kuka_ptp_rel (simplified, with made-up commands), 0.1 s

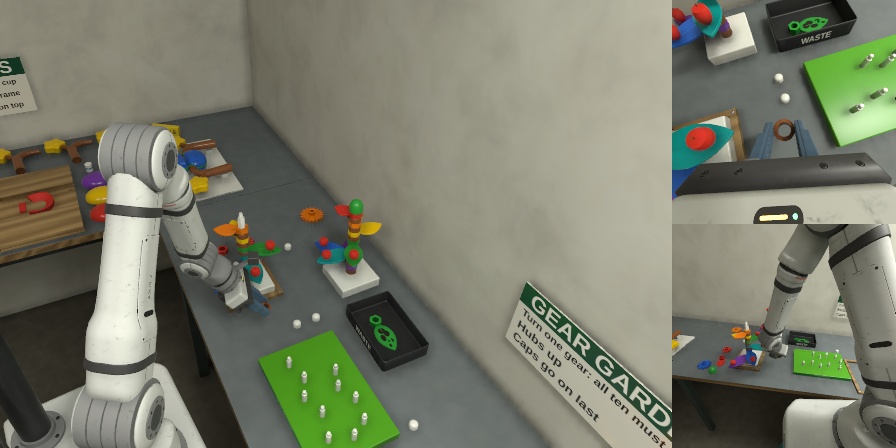R joints -49 29 133 -87 33 -30, 430 241 94, 55 -19 -81, -33 -94 -1, 30. Torso joints 516. Base. Camera 65 -543 1037, 46 63 -62, 83 -56 4

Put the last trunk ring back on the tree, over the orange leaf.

PTP_REL {A1 -0.70, A2 -2.45, A3 -1.57, A4 5.79, A5 1.24, A6 -6.98}
GRIP(0.3)
